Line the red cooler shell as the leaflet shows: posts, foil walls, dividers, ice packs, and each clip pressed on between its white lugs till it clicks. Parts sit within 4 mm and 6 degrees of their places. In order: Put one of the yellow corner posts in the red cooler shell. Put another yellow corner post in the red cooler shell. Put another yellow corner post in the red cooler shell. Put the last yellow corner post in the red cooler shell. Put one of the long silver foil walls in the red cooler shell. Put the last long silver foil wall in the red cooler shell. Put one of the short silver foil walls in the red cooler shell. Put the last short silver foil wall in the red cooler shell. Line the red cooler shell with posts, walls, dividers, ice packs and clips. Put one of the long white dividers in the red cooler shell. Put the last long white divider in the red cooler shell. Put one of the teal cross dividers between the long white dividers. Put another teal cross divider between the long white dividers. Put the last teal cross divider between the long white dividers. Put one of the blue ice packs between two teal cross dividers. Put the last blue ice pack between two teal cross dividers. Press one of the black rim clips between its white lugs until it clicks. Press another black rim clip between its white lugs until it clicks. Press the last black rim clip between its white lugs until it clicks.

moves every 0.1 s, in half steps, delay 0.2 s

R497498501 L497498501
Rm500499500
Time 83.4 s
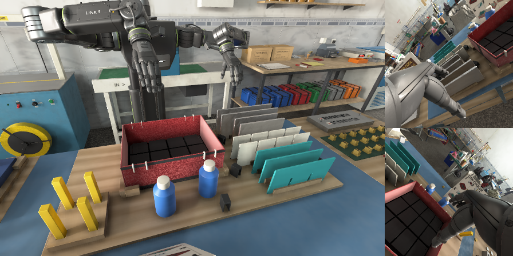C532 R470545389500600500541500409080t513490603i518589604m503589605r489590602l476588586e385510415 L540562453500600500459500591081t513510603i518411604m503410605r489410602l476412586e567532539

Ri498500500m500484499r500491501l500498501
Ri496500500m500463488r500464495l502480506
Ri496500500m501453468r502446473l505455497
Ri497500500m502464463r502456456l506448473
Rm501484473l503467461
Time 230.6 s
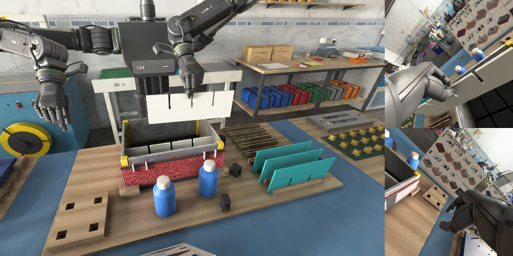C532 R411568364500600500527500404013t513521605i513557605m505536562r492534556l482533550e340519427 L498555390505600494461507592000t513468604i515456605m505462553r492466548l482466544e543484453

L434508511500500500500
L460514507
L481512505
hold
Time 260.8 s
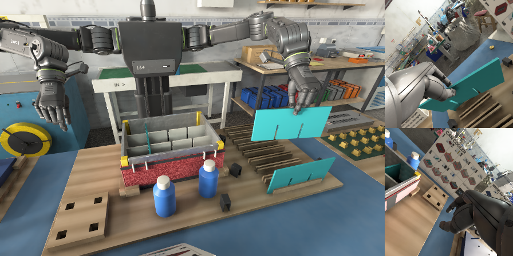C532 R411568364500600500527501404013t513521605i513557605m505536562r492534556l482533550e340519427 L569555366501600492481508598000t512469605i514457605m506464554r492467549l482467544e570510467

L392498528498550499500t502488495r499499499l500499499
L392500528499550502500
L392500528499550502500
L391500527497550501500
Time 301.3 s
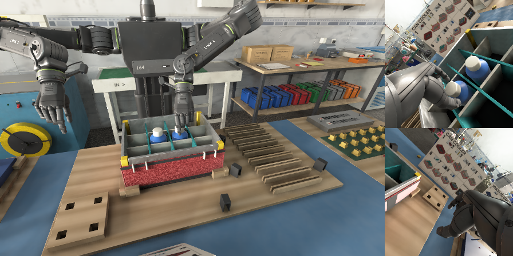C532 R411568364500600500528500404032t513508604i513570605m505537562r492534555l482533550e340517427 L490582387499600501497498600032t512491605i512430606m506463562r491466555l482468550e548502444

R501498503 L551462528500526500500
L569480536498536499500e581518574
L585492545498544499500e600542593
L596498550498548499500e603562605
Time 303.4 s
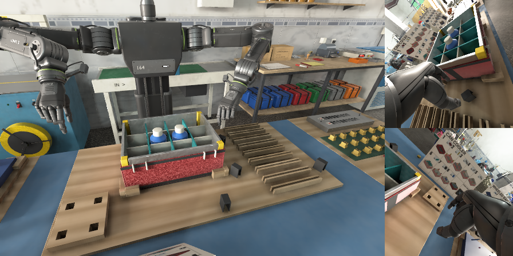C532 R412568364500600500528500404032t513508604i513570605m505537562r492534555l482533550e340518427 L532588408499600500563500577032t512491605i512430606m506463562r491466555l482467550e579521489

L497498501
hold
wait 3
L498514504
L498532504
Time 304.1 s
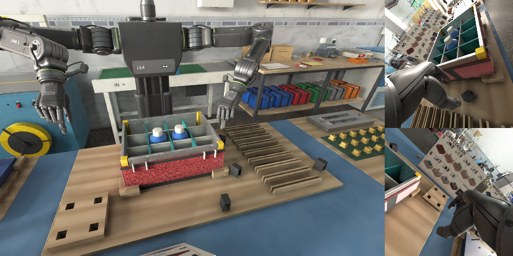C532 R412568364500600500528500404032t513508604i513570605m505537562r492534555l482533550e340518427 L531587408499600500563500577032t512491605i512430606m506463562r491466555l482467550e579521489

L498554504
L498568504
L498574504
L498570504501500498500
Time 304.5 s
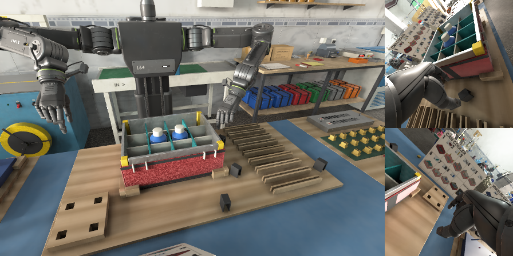C532 R412568364500600500528500404032t513508604i513570605m505537562r492534555l482533550e340518427 L531592408499600500563500577032t512491605i512430606m506463562r491466555l482467550e578522488

L498560504
L501546503
L499528502
hold
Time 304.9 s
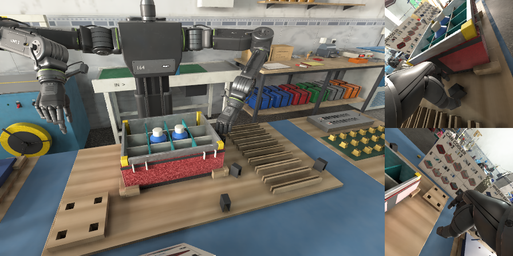C532 R412568364500600500528500404032t513508604i513570605m505537562r492534555l482533550e340518427 L531604409500600501563499577032t512491605i512430606m506463562r491466555l482467550e578526484

hold
hold
hold
Lt500496500i500504500
hold
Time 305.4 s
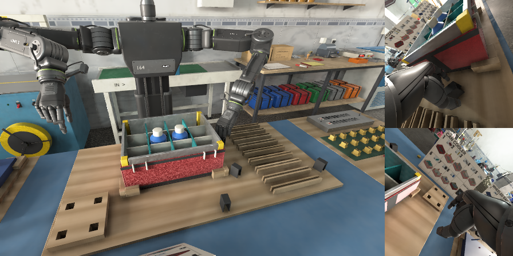C532 R412568364500600500528500404032t513508604i513570605m505537562r492534555l482533550e340518427 L531607409500600501563499577032t512491605i512430606m506463562r491466555l482467550e578527483

Lt500496500i500505500
Lt500496500i500505500
Lt500496500i500506500
Lt500496500i500506500
Lt500495500i500506500
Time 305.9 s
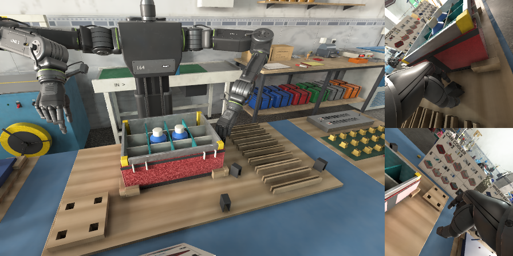C532 R412568364500600500528500404032t513508604i513570605m505537562r492534555l482533550e340518427 L531607409500600501563500577025t513487605i512436606m506463562r491466555l482467550e578527483

Lt500495500i500506500
Lt500495500i501507500
Lt500495500i501507500
Lt500495500i501507500
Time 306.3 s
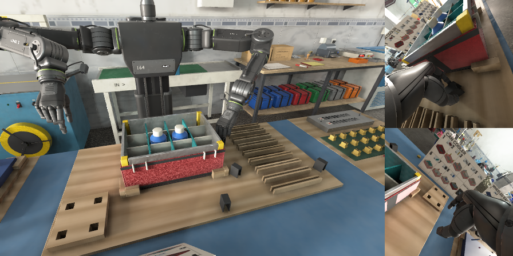C532 R412568364500600500528500404032t513508604i513570605m505537562r492534555l482533550e340518427 L531607409500600500563500577016t513482605i512443606m506463562r491466555l482467550e578527483

Lt500495500
L499490502t500494498i501507497l501500499
L501472503t501487496i502514495m500500497r500500498l501500498
L501444503t502481494i503519492
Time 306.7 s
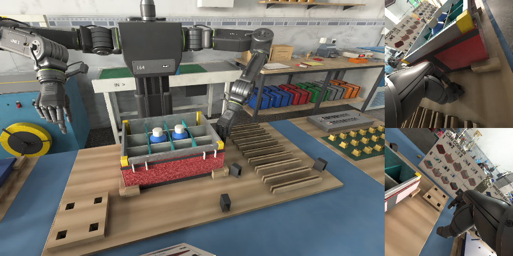C532 R412568364500600500528500404032t513508604i513570605m505537562r492534555l482533550e340518427 L531607409500600500563500577010t513478605i513448606m506463562r491466555l482467550e578527483

L501414503t502481494i503517493r500500498l501500498
L497388503t502481494i504518493m500500497r500500498l500500498
L495370502r500500498
L484370502499498502500m500500497r500500498l500500498
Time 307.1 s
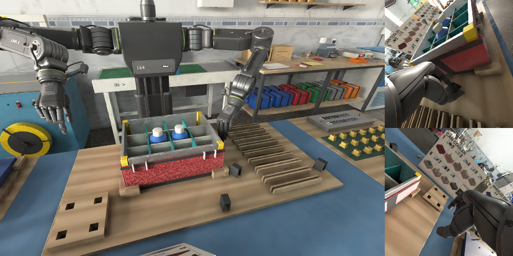C532 R412568364500600500528500404032t513508604i513570605m505537562r492534555l482533550e340518427 L531600409500600500563500577008t513477605i513450605m506463560r491466554l483467548e578525486

L469384502501496503500i496518492m500500497r500500498e499462508
L447408501501486503500t507483495i494518492r500500498l501499498e494460489
L422434499502474505500t509483495i494519491m500500498r500500498e488460467
L399460498502462510500t511483494m500500498r500499498l500500498e482462446
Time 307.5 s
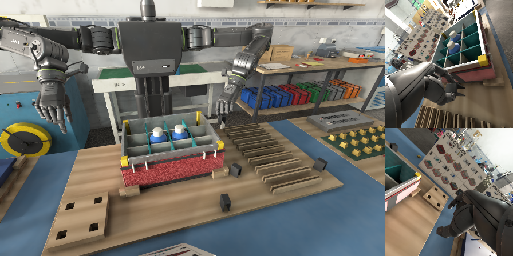C532 R412568365500600500528500404032t513508604i513570605m505537562r492534555l482533550e340518427 L530582409500600500563500578005t509475604i523451606m506463557r491466551l482467546e579520490

L377480497502454512500
L364492498502452512500t507481494i499519492m500499498r500499498l500500498
L356496497501450513500
L353500498501450513500
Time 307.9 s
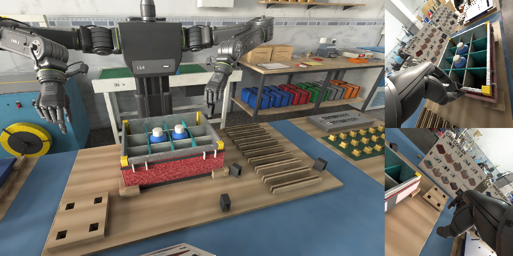C532 R412568364500600500528500404032t513508604i513570605m505537562r492534555l482533550e340518427 L515571408496600501547501588008t515477604i517450606m506463554r492465549l482466544e576514483

L353500498501450513500t500481494i501518493r500499499l500499500e415488359
L353500498501450513500e396492357
L353500498500450515500e378492363
L353500498500450515500t498482495e351472375
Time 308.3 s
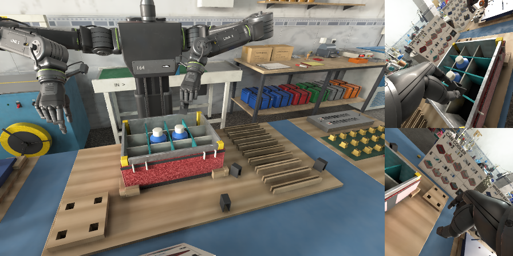C532 R411568364500600500528500404032t513508604i513570605m505537562r492534555l482533550e340518427 L491571407491600500521502598008t518477604i514450606m506462552r492465547l482466543e567510462

L355498499501450513500e330446395
L366500499502454512500e322430422
L384500501501460509500t498483494e334430451
L412506502499468506500e367450471
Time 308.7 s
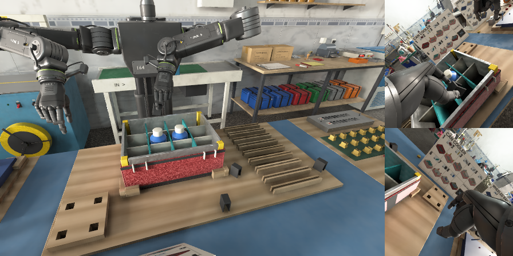C532 R411568364500600500528500404032t513508604i513570605m505537562r492534555l482533550e340518427 L467571405484599498493501600008t518476605i513449606m506462552r492464547l482465543e544506440

L445512502499480506500e414478483
L473514502500488504500
L490510502t498483494i504519492
hold
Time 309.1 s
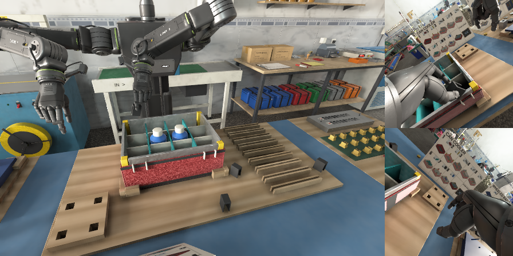C532 R411568364501600500528500404032t513508604i513570605m505537562r492534555l482533550e340518427 L450572404481598494474500596008t516476604i513449606m506462552r492464547l482465543e521497433

hold
Lt504483495i494519491
Lt509483495i492518491
Lt511484495
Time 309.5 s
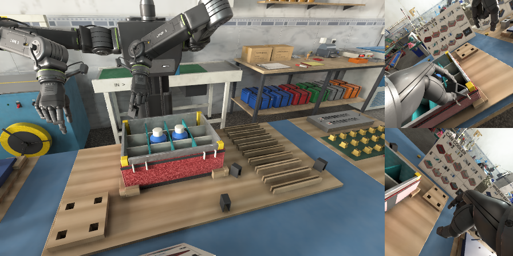C532 R411568364500600500528500404032t513508604i513570605m505537562r492534555l482533550e340517427 L449574404479598494471500596005t509475603i525452605m506462552r492464547l482465543e519497432

Lt511481494i501518492
L504500502t505480494i503516494
L506500502t500480494
Lt497481494
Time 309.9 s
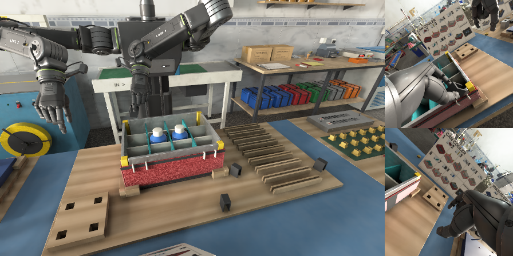C532 R411568364500600500528500404032t513508604i513570605m505537562r492534555l482533550e340517427 L449574404479598494471500596009t518478605i513451605m506462552r492464547l482465543e519497432

Lt496482494i503518492
hold
L501498503
hold
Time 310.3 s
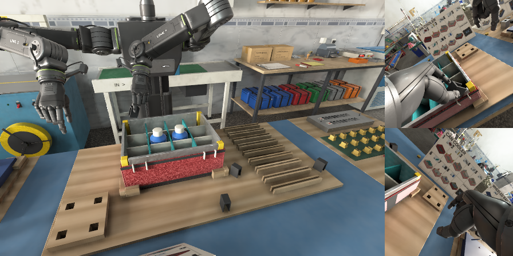C532 R411568364500600500528500404032t513508604i513570605m505537562r492534555l482533550e340517427 L449574404479598494472500596008t518476604i513449606m506462552r492464547l482465543e519497432

Ll501501501
hold
hold
Ll501501502
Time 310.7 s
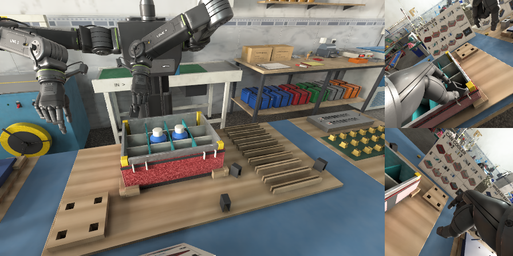C532 R411568364500600500528500404032t513508604i513570605m505537562r492534555l482533550e340517427 L449574404479598494471500596008t516476604i513449605m506462552r492464547l482465543e519497432

hold
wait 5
L502498501500504496500
L500500500502512490500
L500502500503518484500
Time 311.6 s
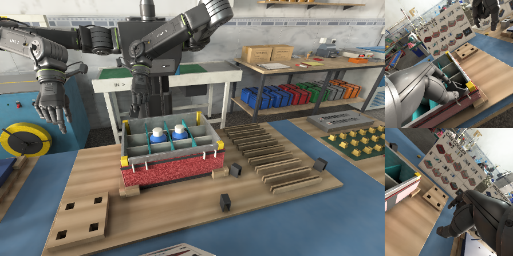C532 R411568364500600500528500404032t513508604i513570605m505537562r492534555l482533550e340517427 L449574404480598494472500596008t516476604i513449605m506462552r492464547l483467545e519497432

L501506498504522480500
L500510500503518482500
L500512500
L501514503
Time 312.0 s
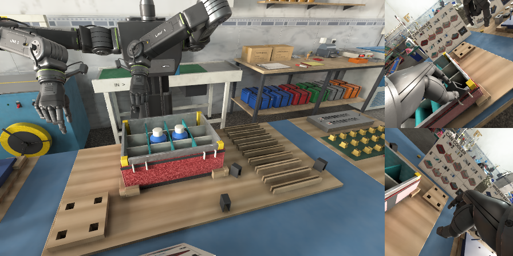C532 R411568364500600500528500404032t513508604i513570605m505537562r492534555l482533550e340517427 L449574404488599498481500598008t516476604i513449605m506462552r492464547l483467545e518497433

L501514503
L503514503
L502512505
L501512507
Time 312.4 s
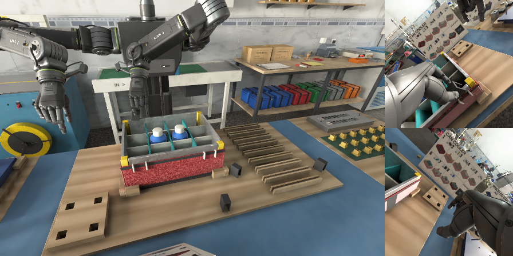C532 R411568364500600500528500404032t513508604i513570605m505537562r492534555l482533550e340517427 L449577404491600499484500599008t516476604i513449605m506462552r492464547l483467545e516497432

L499512506
L499512506
L502510505
L507506505
